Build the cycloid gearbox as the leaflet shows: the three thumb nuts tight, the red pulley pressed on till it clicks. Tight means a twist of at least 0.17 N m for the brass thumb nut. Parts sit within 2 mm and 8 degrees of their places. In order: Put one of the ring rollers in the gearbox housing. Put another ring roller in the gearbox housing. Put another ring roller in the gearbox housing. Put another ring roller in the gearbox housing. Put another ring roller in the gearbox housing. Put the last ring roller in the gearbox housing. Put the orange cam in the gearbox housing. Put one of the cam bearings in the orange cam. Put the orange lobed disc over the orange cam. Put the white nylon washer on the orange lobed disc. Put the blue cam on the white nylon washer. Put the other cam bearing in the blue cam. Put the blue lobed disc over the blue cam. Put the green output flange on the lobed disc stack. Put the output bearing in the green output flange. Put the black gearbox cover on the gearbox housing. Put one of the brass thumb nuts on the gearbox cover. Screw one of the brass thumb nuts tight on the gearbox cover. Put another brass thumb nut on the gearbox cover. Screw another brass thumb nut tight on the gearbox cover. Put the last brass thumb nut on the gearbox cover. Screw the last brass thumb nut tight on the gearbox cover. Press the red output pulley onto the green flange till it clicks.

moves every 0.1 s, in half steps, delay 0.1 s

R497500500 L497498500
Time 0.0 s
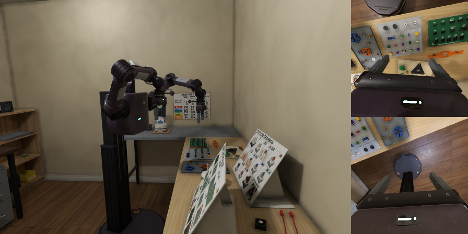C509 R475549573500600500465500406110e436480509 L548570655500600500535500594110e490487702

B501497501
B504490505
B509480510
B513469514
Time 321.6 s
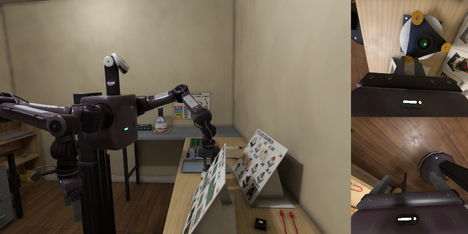C509 R411601412500600500435500576110e344513437 L540611511500600500599500486024e509511573

L500498503499592498515
L500498503500558497507
hold
L500498503500502500500
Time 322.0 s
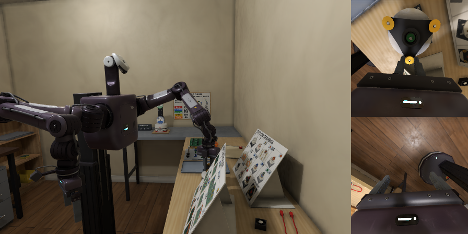C509 R411601412500600500435500576110e344513437 L540611511500600500578500437027e507507571

L500498503500494500500
L500498503500458500500
L497498502500418500500
L497500502500402500500
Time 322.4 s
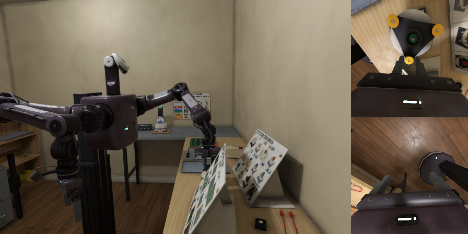C509 R411601412500600500435500576110e344513437 L540611511500600500590500456031e508508571

L500500503500400500500
L500500503500398500500
L498500501500398500500
L498498501500400500500e505522507
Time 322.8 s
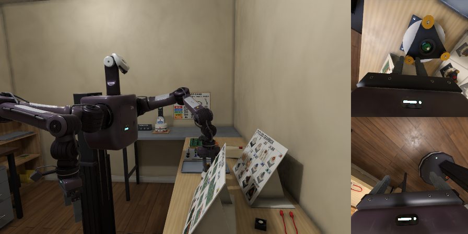C509 R411601412500600500435500576110e344513437 L540611511500600500595500531031e510515574

L497498502500400500500e501508502
L498498501499398498500e500504497
L498498501500406500469
L498500504498442501500
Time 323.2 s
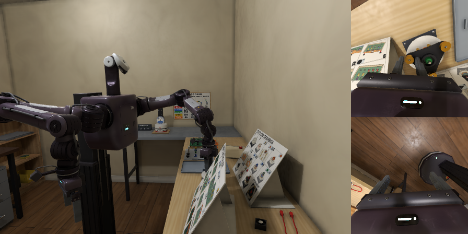C509 R411601412500600500435500576110e344513437 L540611511500600500547500588031e511518575

hold
L500498503
L498498501500500500500
hold
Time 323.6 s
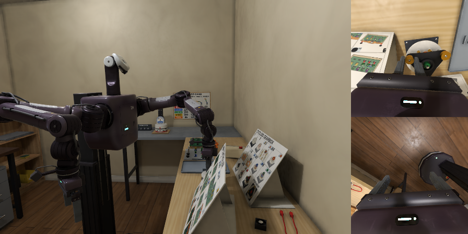C509 R411601412500600500435500576110e344513437 L540611511500600500532501595024e511520576

L500498503500508500500
L500498503500544500500
L500498503500580500500e495478489
L500498503499598498500
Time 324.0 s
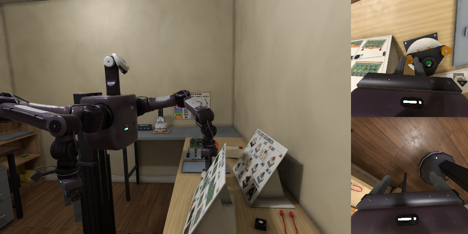C509 R411601412500600500435500576110e344513437 L540611511500600500552501585024e511519576

L500498503500600497500
L500498503502600499500e491472484
L500498503502602499500
L500498503499602498500
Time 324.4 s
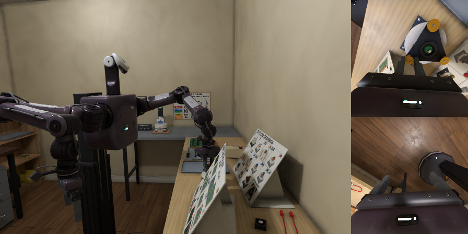C509 R411601412500600500435500576110e344513437 L540611511500600500597500525024e510514574

L500498503499602498514e490474485
L500498503500600497507e491480487
L500498503500592497500
L500498503500558500500
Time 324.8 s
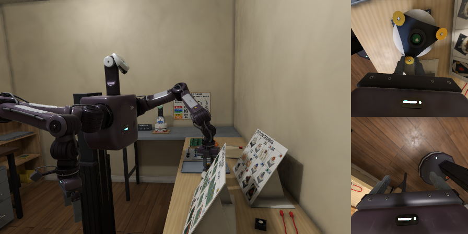C509 R411601412500600500435500576110e344513437 L540611511500600500587500451029e508508571

L498498504500520500500
hold
hold
L498498501500500500500
hold
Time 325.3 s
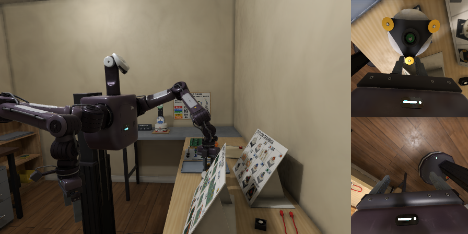C509 R411601412500600500435500576110e344513437 L540611511500600500578500437031e507507571

hold
hold
L500500503500458500500
L500500503500414500500
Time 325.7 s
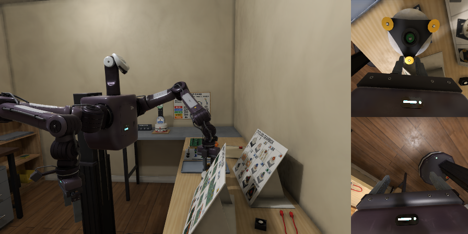C509 R411601412500600500435500576110e344513437 L540611511500600500580500440031e507507571

L500498503500400500500
L500498503500400500500
L498500504500398500500
L497500502500398500500e506524505
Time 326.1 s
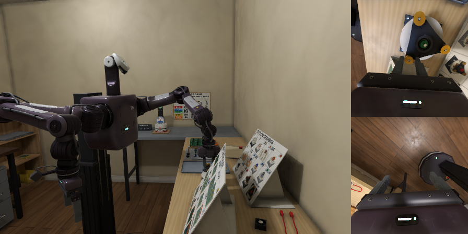C509 R411601412500600500435500576110e344513437 L540611511500600500599500512031e510513573

L498498501500400500500
L498498501500400500500e504518502
L498500504500400500500e501506502
L500498503500406500469
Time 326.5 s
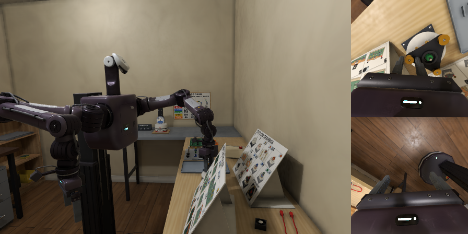C509 R411601412500600500435500576110e344513437 L540611511500600500563500578031e511518575

L498498501500442500500
L497500502500480500500
hold
L498500504498508501500
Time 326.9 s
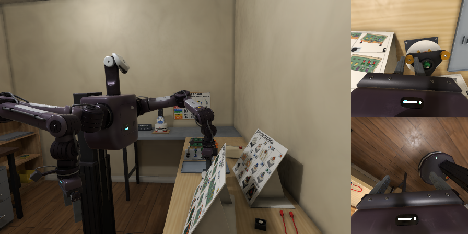C509 R411601412500600500435500576110e344513437 L540611511500600500531500595024e511520575

L498500504500544500500e497486495
L498500504499582498500
L498500504500598500500
L500500503502600499500e492474481
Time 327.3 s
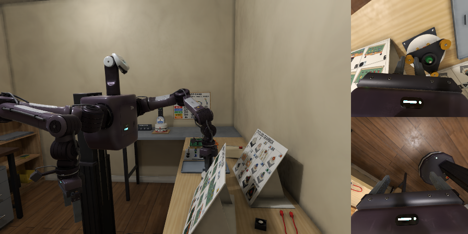C509 R411601412500600500435500576110e344513437 L540611511500600499567500574024e511517575

L500500503502602499500
L500500503500602500500
L500500503500600500500
L500500503500600497500e488472484
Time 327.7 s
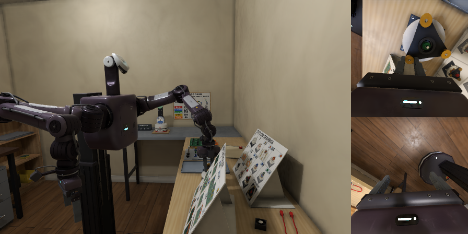C509 R411601412500600500435500576110e344513437 L540611511500600500600500506024e509512573

L501500504500602497500e492480489
L501498504500594500515e498496494
L501498504500558500507
hold
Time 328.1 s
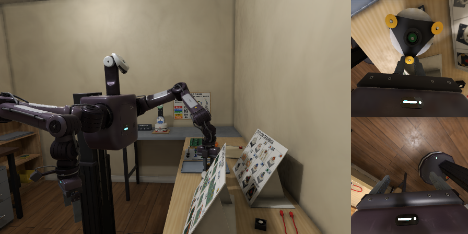C509 R411601412500600500435500576110e344513437 L540611511499600500580500440024e508508571

L501498504500502497500
L498498501499492498500
L497498500500458500500
L498500501500420500500
